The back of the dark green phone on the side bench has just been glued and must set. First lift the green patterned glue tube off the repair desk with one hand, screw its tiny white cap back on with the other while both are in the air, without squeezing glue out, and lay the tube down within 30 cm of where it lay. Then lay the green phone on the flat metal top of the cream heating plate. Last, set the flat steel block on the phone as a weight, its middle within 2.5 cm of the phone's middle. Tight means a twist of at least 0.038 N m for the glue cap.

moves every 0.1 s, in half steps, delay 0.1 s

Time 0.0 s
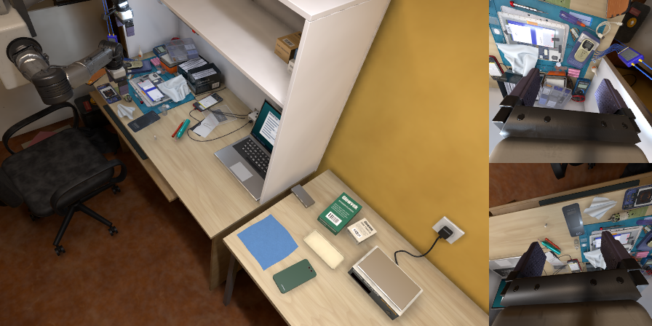C550 R389761557500600500438500579094e363700481 L377753656500600500438500579094e310719701

hold
B500497500
B500490500
B500479500
B500468500
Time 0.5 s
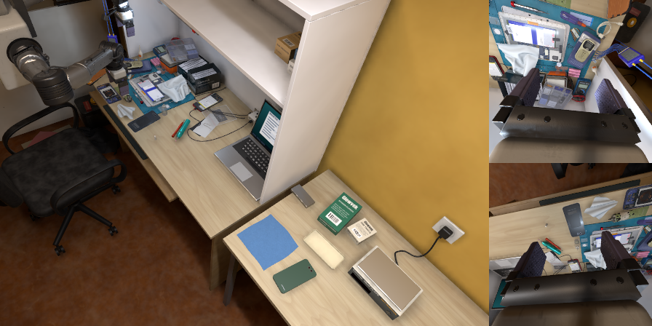C550 R391761555500600500438500579094e365700478 L379753654500600500438500579094e312719698

B500458500
B500450501
B500442501
B500437501
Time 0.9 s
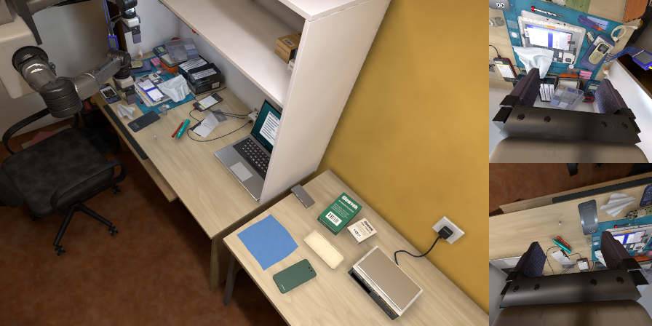C550 R403761539500600500438500578094e378700463 L391753638500600500438500578094e324719682

B500432500
B500430500
B500429500
B500430501
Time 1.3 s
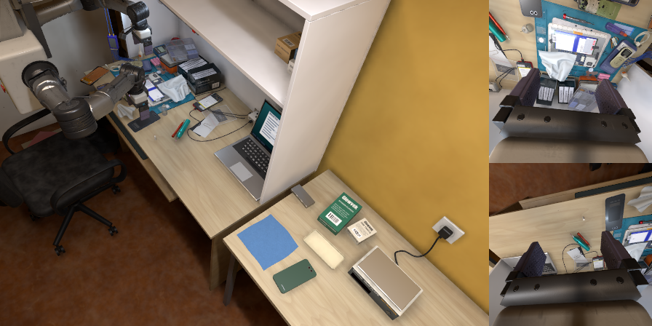C550 R421761516500600500438500578094e396700440 L409753615500600500438500578094e342719660

B500432501
B500436501
B499441500
B499449500
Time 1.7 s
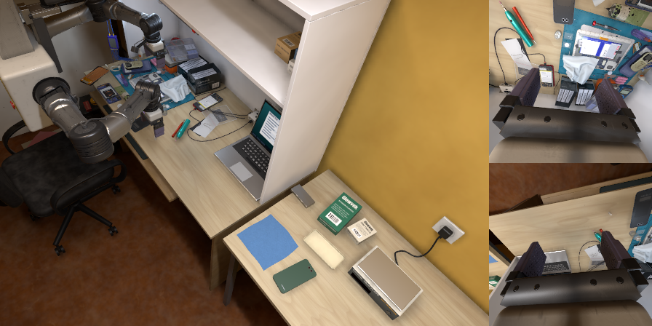C550 R436761498500600500438500578094e409700424 L424753596500600500438500578094e355719643

B500457500
B501467500
B500477500
B499487500
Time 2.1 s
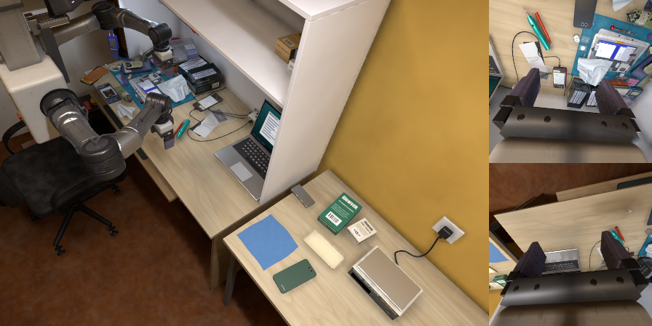C550 R448760484500600500438500578094e422700407 L436753582500600500438500578094e368719627

hold
hold
hold
hold
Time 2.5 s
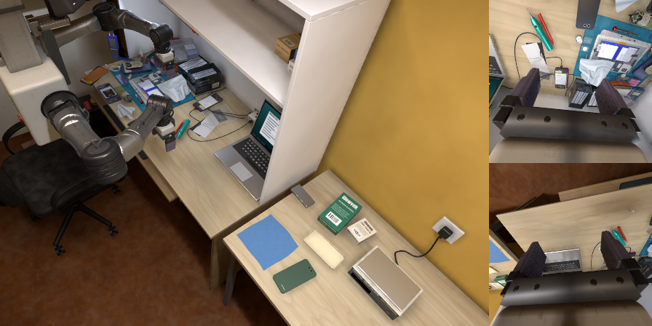C550 R448761483500600500438500578094e422700407 L436753582500600500438500578094e368719626

hold
hold
hold
hold
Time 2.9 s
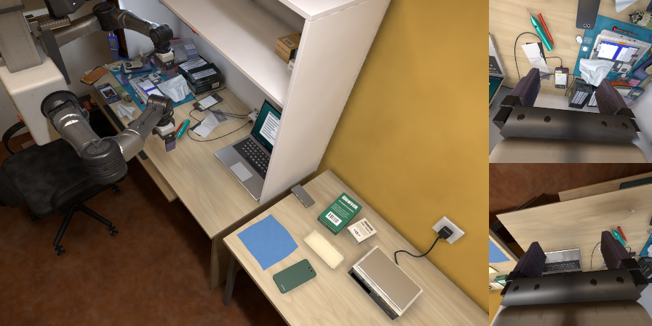C550 R448761483500600500438500578094e422700407 L436753582500600500438500578094e368719626

Re508532493
Re515562486
Re518578484
Re518572491
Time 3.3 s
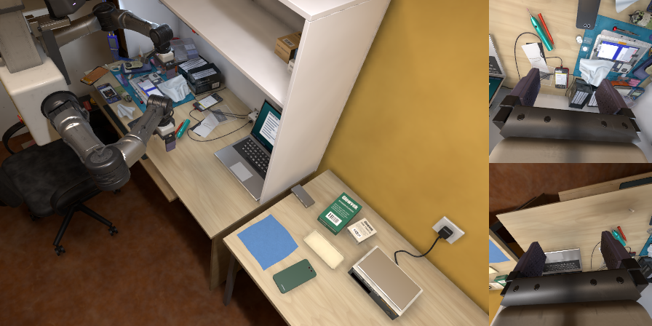C550 R448761483500600500438500578094e425710404 L436753581500600500438500578094e368719626

Re516564495
Re513554499
Re510540501
Re508532502
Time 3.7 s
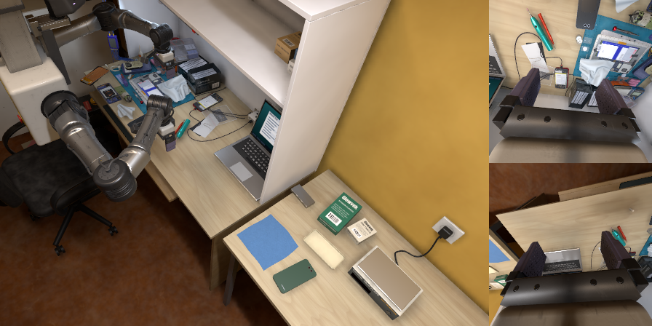C550 R448761483500600500438500578094e427721404 L436753581500600500438500578094e368719626

Re507530500
hold
Re505518501
hold
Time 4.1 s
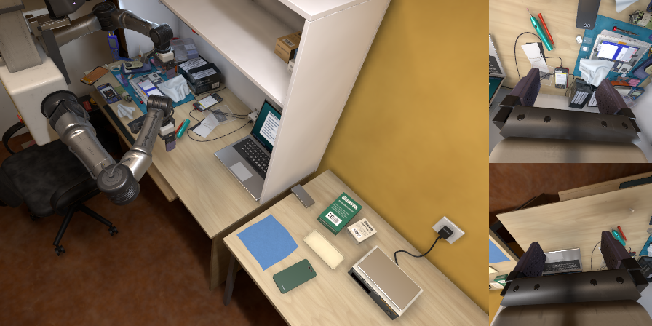C550 R448761483500600500438500578094e428725404 L436753581500600500438500578094e368719626

Re505514501
hold
Re504510500
hold
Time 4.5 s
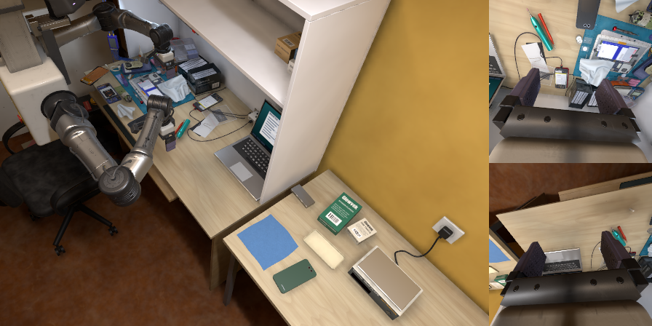C550 R448761483500600500438500578094e429727404 L436753581500600500438500578094e368719626

hold
Re504508502
hold
R499502503500500500462 L498502501500502500468
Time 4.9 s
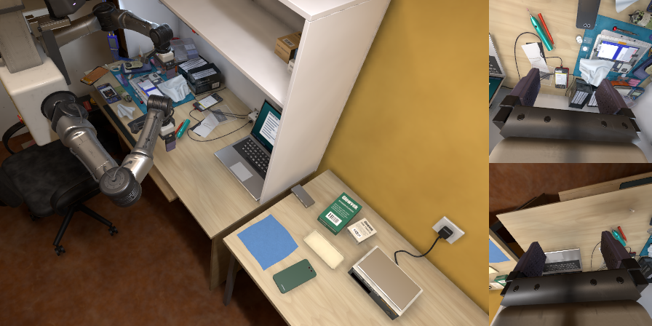C550 R448761483500600500438500578094e429729405 L436753581500600500438500578094e368719626

R495506510500496500500 L489506505500508500500
R490516522500492500500 L477518512500516500500
R483528541500486500500e532518530 L459532520500530500500
R475540559500482500500e546520545 L443546530500544500500e477512528
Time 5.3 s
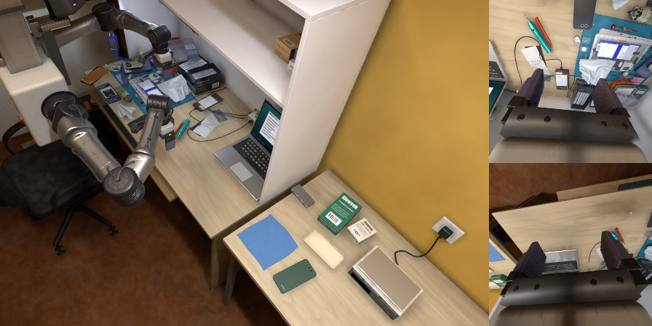C550 R446764487500600500434500575085e433731408 L431757584500600500448500585074e365722630

R469550577500476500500e559524563 L428558536500556500500e445536559
R465558589500470500500 L419566540500562500500e433552566
R463560593500468500500e568542592 L414568543500564500500e427550561
R462560588500470500500e560550595 L415568542500566500500e425540557
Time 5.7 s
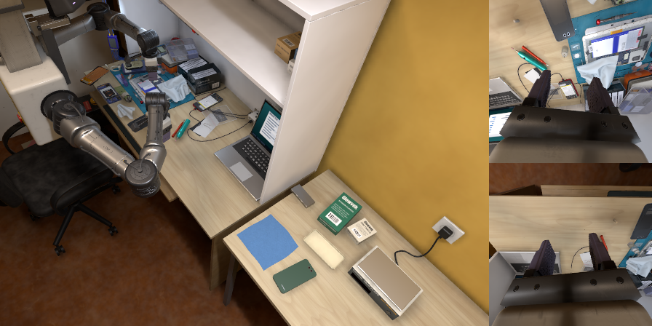C550 R440773502500600500422500563056e442735418 L417767590501600500482500598062e356728640

R462560588500472500500 L414570540499566503500
R464556587500472500500 L414566540498566501500
R465560589501470502500 L415568542500566500500
R464560587501470502500e528542605 L415568542500566500500
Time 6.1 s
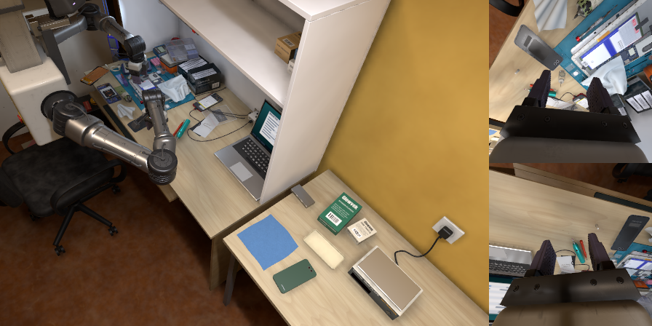C550 R432787522500600499410500543056e455748445 L398784600501600500535500594062e335738653

R465560585502472499500e522534601 L414568540501564502500
R469558580502474499500e512538593 L421570539501560502500
R472562566500478500500 L434570533500552500500
R478564548500484500500 L447570525500542500500
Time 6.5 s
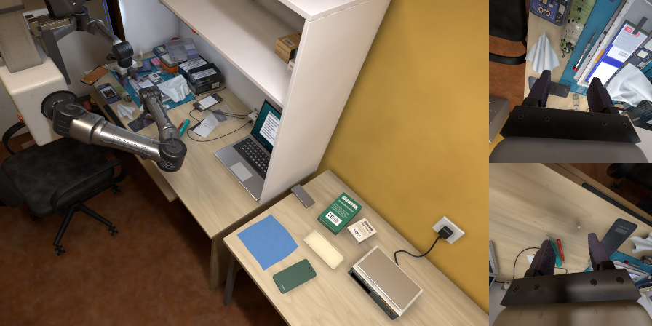C550 R425800539500600499403500525056e458757464 L381798608500600500571500571062e317744658

R489560528500490500500 L464566515500526500500
R496550512 L481558507500514500500
R500538504502498499500 L495542503
R500524500 L500526500
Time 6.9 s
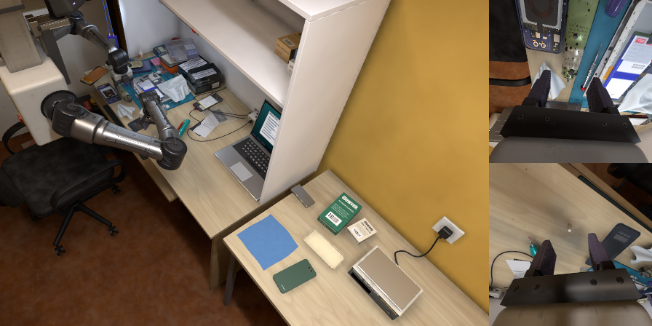C550 R423811543500600500402500520056e457763468 L376810610500600500580500561062e312750659

R500510500 L500512500500500500500
L500506500
hold
R500500500
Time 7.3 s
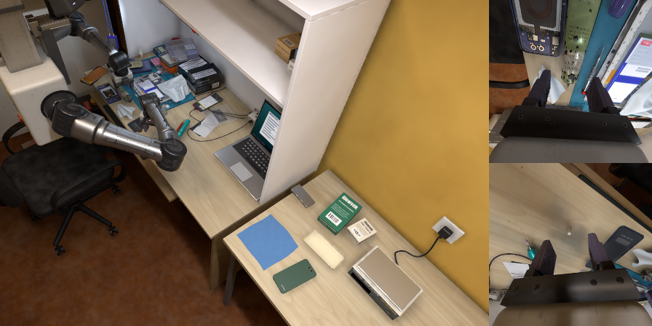C550 R423812543500600500402500520056e457764468 L376812610500600500580500561062e312751658

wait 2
R500504500500486500470 L500504500500500500489
R501508502500466500500 L501510502
R503512501500438500500 L501520502
R503516501498414501500 L499528503e503506498
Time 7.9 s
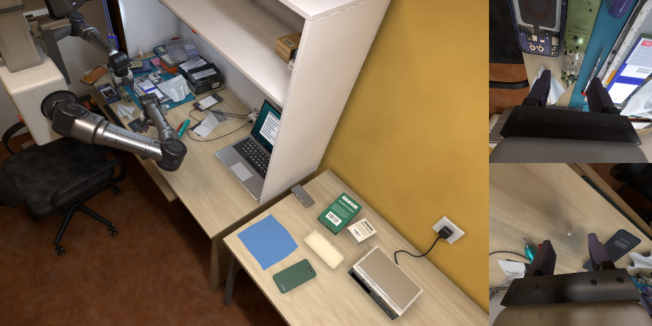C550 R423813543500600500400500509056e457763468 L376813610500600500580500561062e312751658

R503518501500400500500 L499530503
R501522502500396500500e506486506 L499528503
R502526499500410500500e504488507 L501526502
R502528499500430500500 L500526500
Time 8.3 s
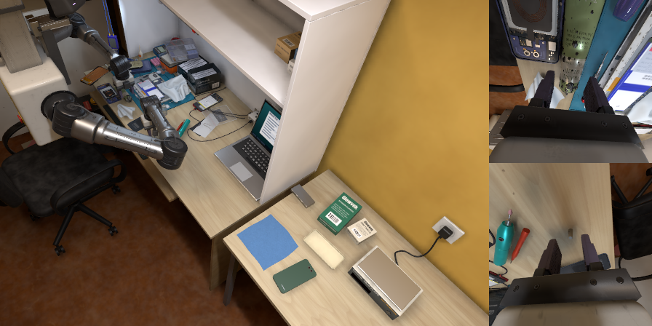C550 R424818543500600500421500438028e458761470 L376819611500600500580500560051e312754658

R500532500500458500500 L500524500
R500532500500482500500 L500522500
R500528500500496500500 L500516500
R500518500 L500510500
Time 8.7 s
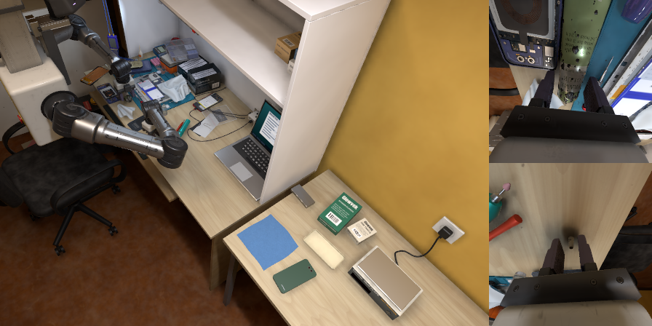C550 R424824543500600500440500420026e457763470 L377824611500600500580500561051e313756657

R500510500 L500506500
R500504500500500500500
hold
hold
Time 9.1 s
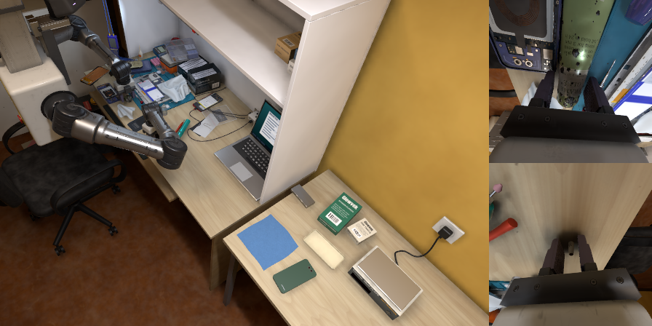C550 R424826543500600500440500420026e457763470 L377825611500600500580500561051e313757657

hold
R500498500500500500481 L500498500500500500487
hold
R500500500 L500500500
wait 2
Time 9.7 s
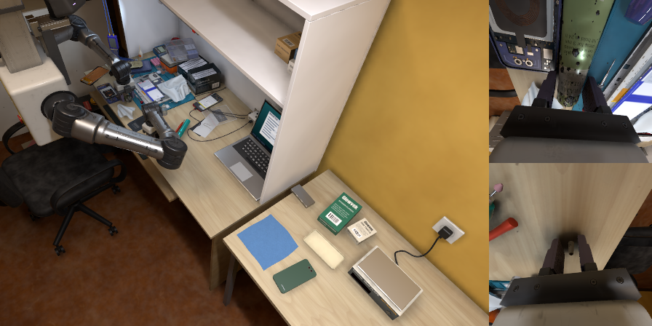C550 R424826543500600500440500420023e457763470 L377825611500600500580500561040e313757657

hold
hold
R500500500500500500497
hold
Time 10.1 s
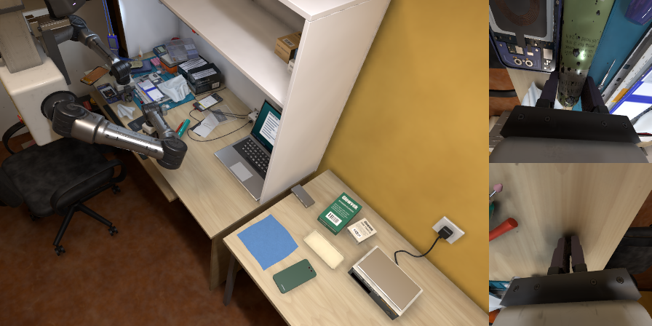C550 R424826543500600500440500420008e457763470 L377825611500600500580500561040e313757657

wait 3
R500492500501496502500 L500496500
R500482500503490501500 L500490500
R499466503505482501500 L500480500
R499454505507474503500 L500470500
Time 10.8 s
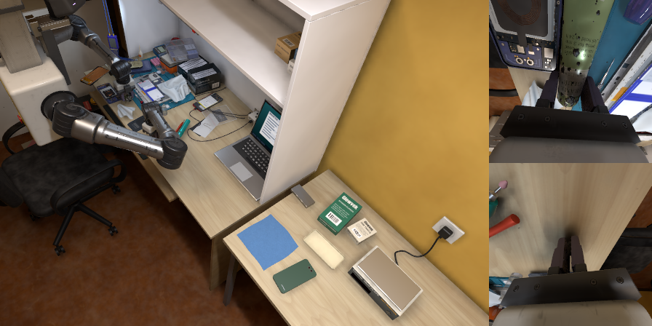C550 R424822543499600502445501416008e458761469 L376823611500600500580500560040e312756657

R497442514512460504500 L502462499498500501500
R495432522518446503500 L506460499
R491426531524432502500 L511460491491504501500
R487424541529422501500 L517462485483506503500
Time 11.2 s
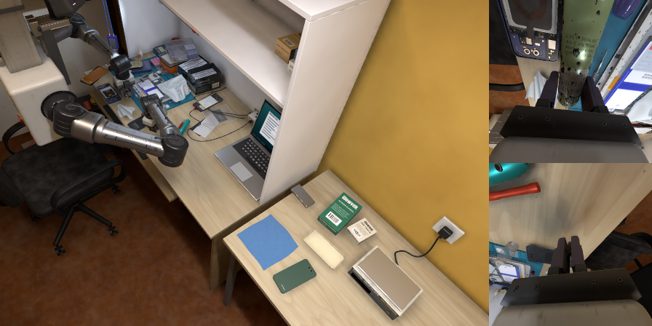C550 R423809547495599513479511403008e459754468 L377815610500600497580502560040e313752658

R485426544532416502500 L524466478474508504500
R484426547533414501500e508462505 L532468471468512505500
R486430546534416498500 L536468467464514506500
R486434546537418492500 L537468464463514504500
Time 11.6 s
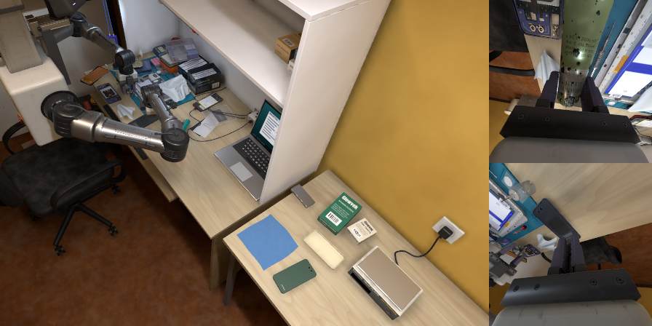C550 R420793557482594528537533413008e461747469 L383808604495597476584517551040e316752657

R484440547541420487500 L537470464461512505500
R481446546545422485500 L537468464461512505500
R484450547548424483500 L538468466461512505500
R486454546549424480500 L538468466461514505500e537514484
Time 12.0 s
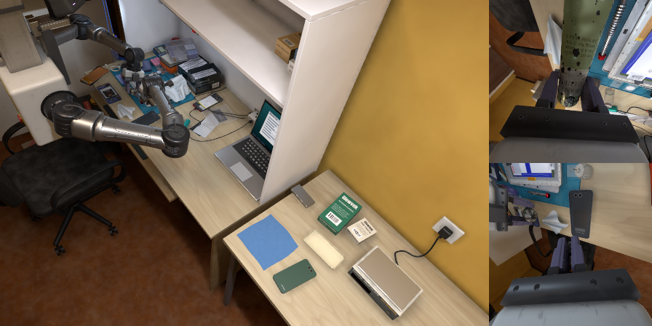C550 R416782566471585543579547460008e461746471 L391802597489586451587532537040e323755655

R484464543549430480500 L536468467461514505500
R480474540545436482500 L534466468464514506500
R481490535539448483500 L531470470465512505500
R483502529531458486500 L527474475470510504500
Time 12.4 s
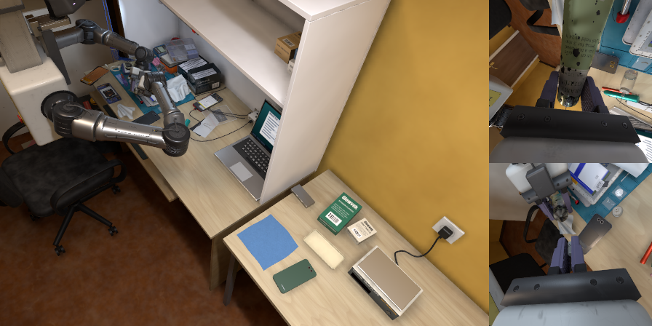C550 R412776575460575553591539514008e461748474 L398795590480570431589543518040e331759651

R486508520522472489500 L520482483479506504500
R491508512515484493500 L513488487488504503500
R496506505 L506494494494502501500
hold
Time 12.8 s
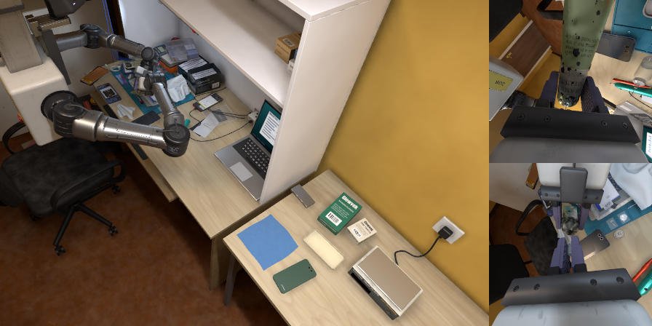C550 R410777578456570556590532531008e460752476 L401792587476561425588546509040e335761648

hold
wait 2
R499504503499504503500
R497508507496506505500
R492512510496508505500
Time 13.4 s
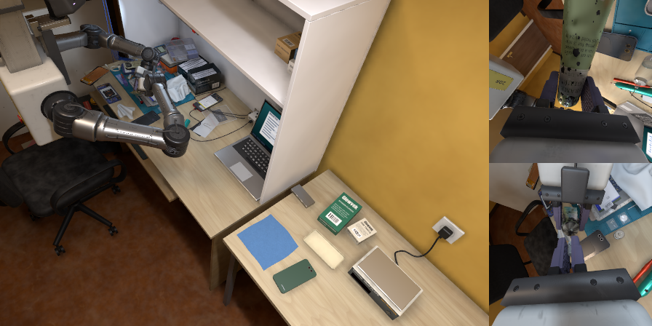C550 R410778578456570556590533529008e460752477 L401793587476561425588546509040e335761648

R491514512496506505500e499502514
R489516513
R489516513
R490516511
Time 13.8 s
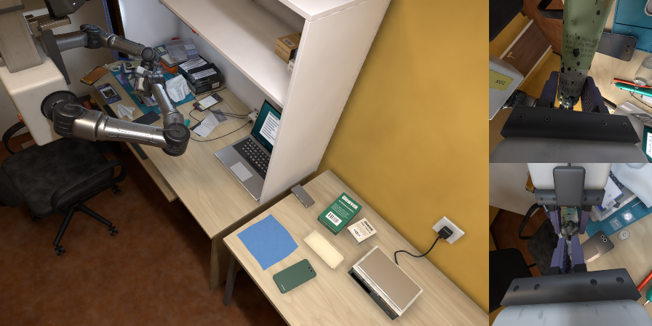C550 R409781580456570556590536525008e460753479 L401793587476561425588546510040e335761648

R492512510
R495508508
R499504505
R499502503500502500500
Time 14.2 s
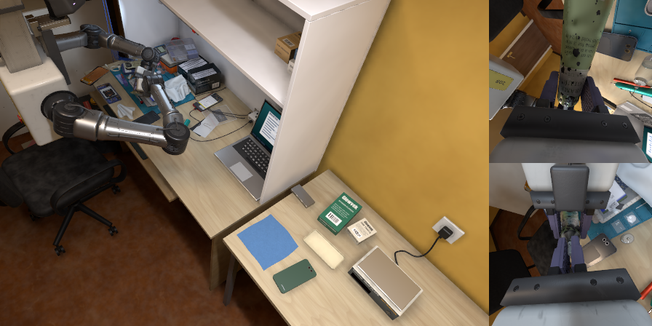C550 R407783582456570556590536525008e459755482 L401793587476561425588546510040e335761648

hold
R500502500
hold
hold
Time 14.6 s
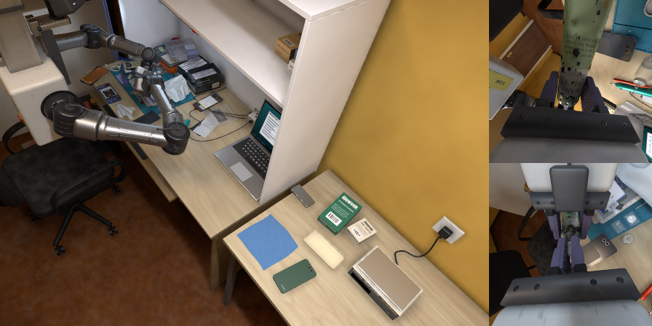C550 R407783582456570556590536525008e459755482 L401793587476561425588546510040e335761648

R500502500493514511500 L502498499501498497500
R500502500482532525500 L502498499502496496500
R498502501468550540500 L500498500504492495500
R499502503458564551500 L500498500505490492500
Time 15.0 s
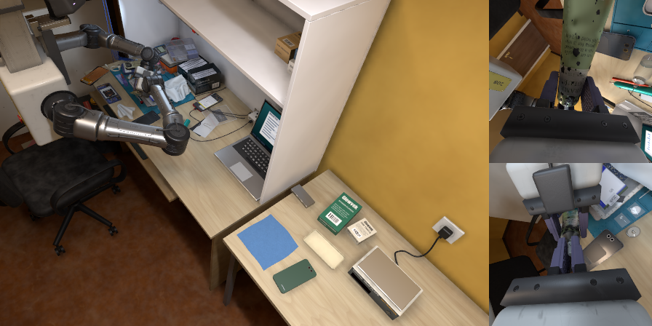C550 R407784582456570556585552502008e459756481 L401793587480563425589544513040e334761649

R499502503454572556500 L501498502506490491500
R500502500455574557500e498502504 L501498502506490491500
R500500500454574558500 L502498499506490491500
R500500500454574558500 L502498499505490492500
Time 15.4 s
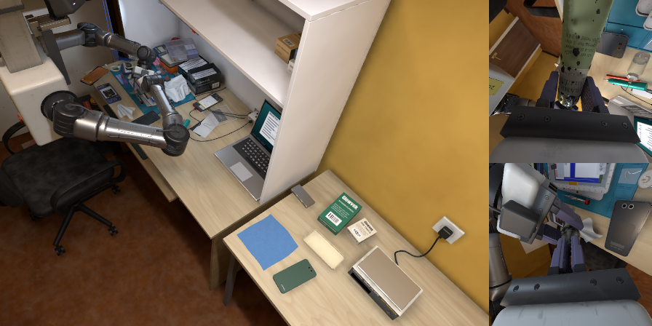C550 R407784582456570556545571446008e459757481 L402793587489568427590538522040e330760651

R499500503454572558500 L501498502505490492500
R498502501455572557500 L501500502506490491500
R500502500454572556500 L500500500506490491500e485488509
R500500500454572556500 L500500500506490491500
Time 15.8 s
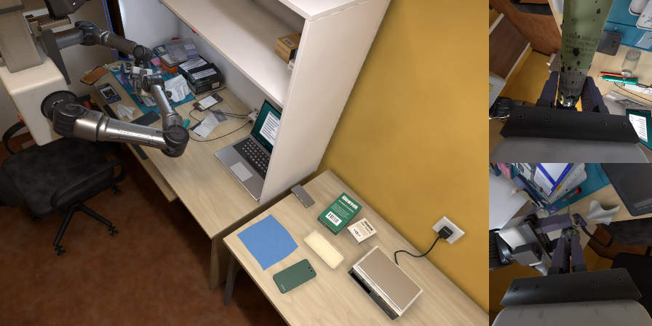C550 R407784582456570556481553418008e458759481 L402793587498571430590531530040e327759652

R501500502454574558500 L501498502506490491500
R501500502454574558500e498506501 L501500502505490492500
R500500500454574558500 L500500500505490492500
R500500500455572557500 L500500500506490491500
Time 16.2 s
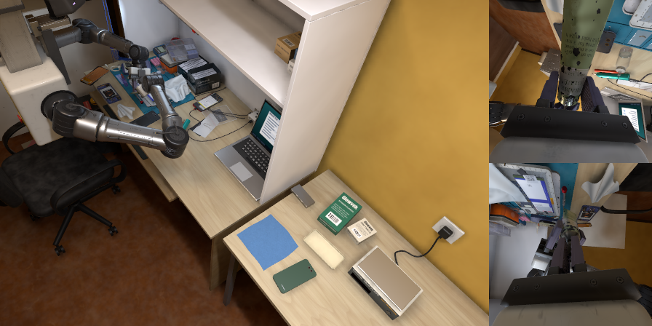C550 R407784583456570556426507433008e458760482 L402793587508574433589525537040e324758654

R500500500454572556500 L500500500506490491500
R500500500454572556500 L500500500506490491500
R500500500455574557500e499504498 L501500502506490491500
R500500500455574557500 L501498502508490493500
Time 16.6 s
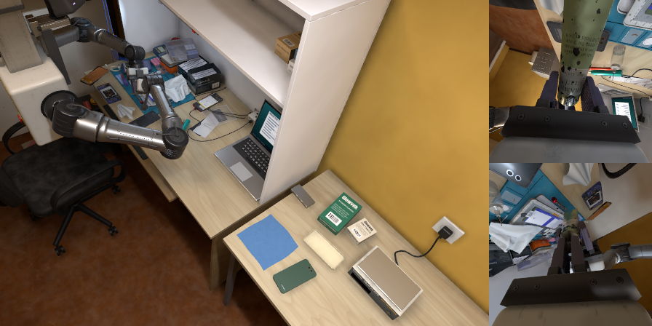C550 R407784582456570556410463476008e457762482 L402793587516576437588518544040e322757654

R500500500455572557500 L501500502508490493500
R501500502455572557500 L501500502506490491500
R500500500454572558500 L499500503505490492500
R500500500454574558500 L498500501505490492500
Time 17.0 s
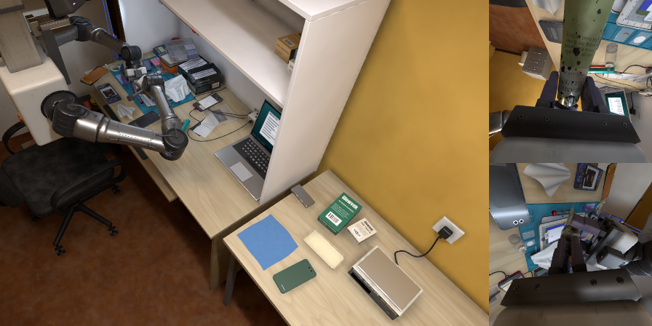C550 R407784583456570556442430542008e457764482 L402793588526578443585510552040e320756655

R502500499454574558500e499504498 L500500500506490491500
R502500499454572556500 L500500500508490493500
R502498499458566551500 L501498502506490494500
R500498500464558545500 L501498502505492492500
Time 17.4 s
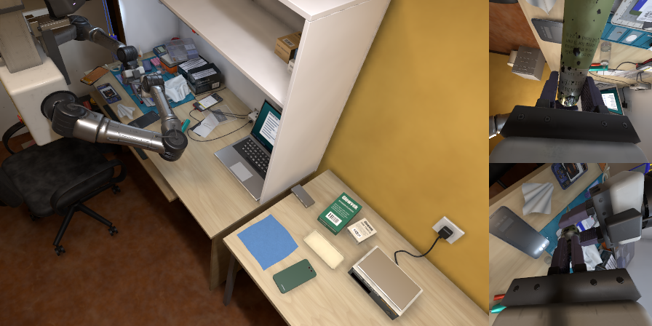C550 R407784583456570556502439579008e456766482 L402793588534579448581503558040e318755656

R500500500472546535500 L499500503504494495500
R500500500479534527500 L500500500502496496500
R502500499487522517500 L500500500503496498500
R502500499492514510500
